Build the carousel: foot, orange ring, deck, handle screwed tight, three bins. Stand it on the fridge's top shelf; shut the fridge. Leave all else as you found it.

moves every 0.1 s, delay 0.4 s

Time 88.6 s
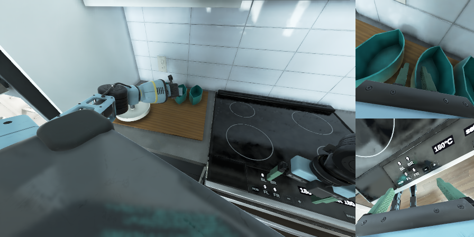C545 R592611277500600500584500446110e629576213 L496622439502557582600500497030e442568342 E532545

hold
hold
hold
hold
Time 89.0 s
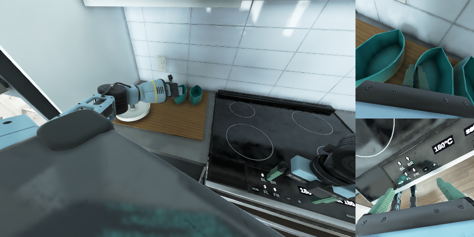C545 R592611277500600500584500446110e629576213 L496622439502558582600500497006e442568342 E532545

hold
L501487500
L501471501
L500456501
L499449500
L499446499e489474503
L496448498e488474501
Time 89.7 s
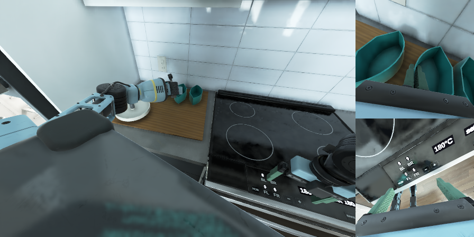C545 R592611277500600500584500446110e629576213 L496619439502558582600500497006e442567342 E532545

L484457491501498500500
L469465484501496500500
L459474479500494500500
L456475478500494500500
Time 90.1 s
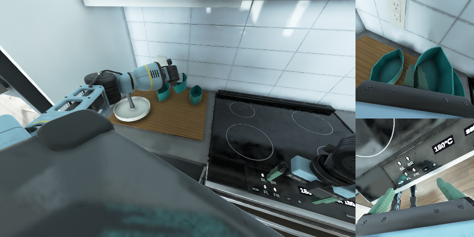C545 R592611277500600500584500446110e629576213 L495597439502558582600500497006e437558344 E532545

L455478477500494500500
L454481476500493500500
L452489475500493500500
L451496475500493500500
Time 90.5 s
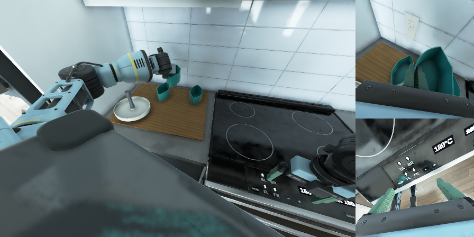C545 R592611277500600500584500446110e629576213 L482583432497557582600500503006e424551342 E532545

L450500475500493500500
L450500474500493500500
L450500474500493500500
L451500474500493500500
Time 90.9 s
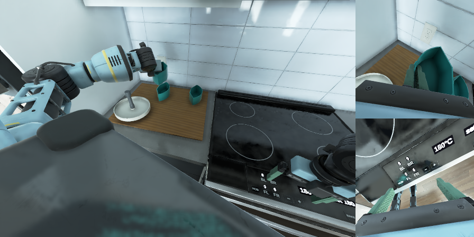C545 R592611277500600500584500446110e629576213 L462577422490557581599500513006e406548335 E532545

L450500474500493500500
L451500474500493500500
L451501474499493500500
L451501474499494500500e475500462
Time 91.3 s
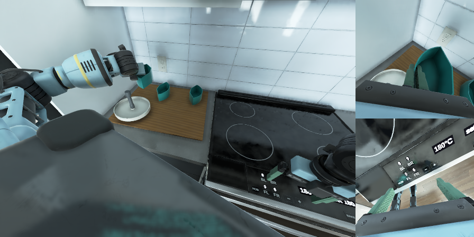C545 R592611277500600500584500446110e629576213 L441577410481557580597500523006e390549323 E532545

L451502474500495500500e478503460
L451504474500495500500
L452506474500495501500
L456509475500496501500
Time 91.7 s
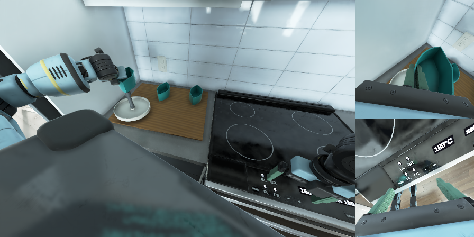C545 R592611277500600500584500446110e629576213 L420577399474558577595500532006e377548308 E532545

L472519483500497500500e491502471
L489532492e497503489
L504544500500499500500e502502507
L511549503e505502517
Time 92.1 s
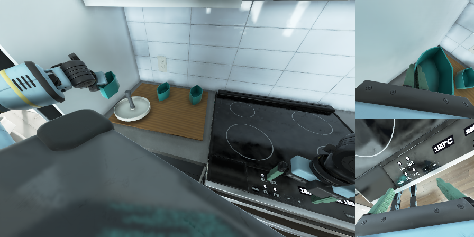C545 R592611277500600500584500446110e629576213 L399579388468557575592501539006e368549290 E532545

L512544504
L510533503
L506518501
hold
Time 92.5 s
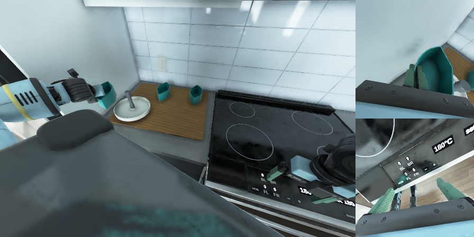C545 R592611277500600500584500446110e629576213 L395594385466557575591501541006e366549284 E532545

hold
L500499499500500499500
hold
L501500500
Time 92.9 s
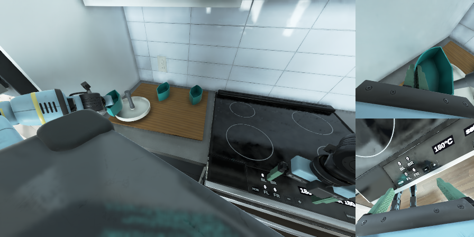C545 R592611277500600500584500446110e629576213 L398606386466557575591501541006e368549290 E532545

L506500501500499501500
L511500502500497501500
L513500503500497501500
L512501503500498501500
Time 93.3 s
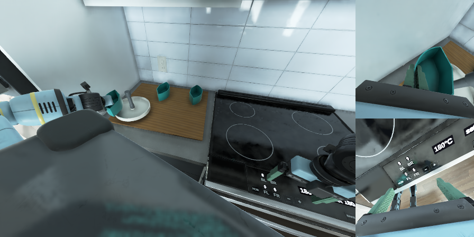C545 R592611277500600500584500446110e629576213 L398606386466557575591500541006e368549290 E532545

L507505501
L502508500500499500500
L500508500
L500508500
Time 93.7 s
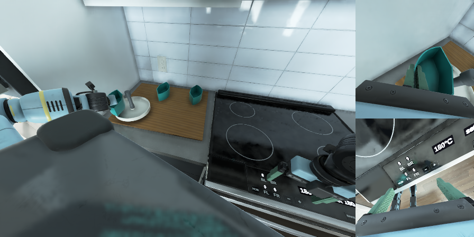C545 R592611277500600500584500446110e629576213 L403606386463557573590502544006e370550295 E532545

L499508500
L498507499
L498506499
L498506499
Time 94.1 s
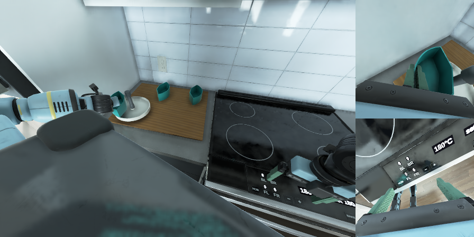C545 R592611277500600500584500446110e629576213 L404609387462557573589502545006e371550298 E532545

L499504500
hold
hold
hold
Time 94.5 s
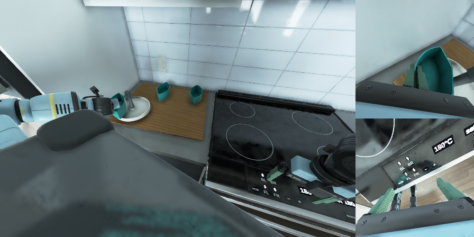C545 R592611277500600500584500446110e629576213 L403612386462557573589502545006e371550299 E532545

L500503500500500501518
hold
hold
hold
hold
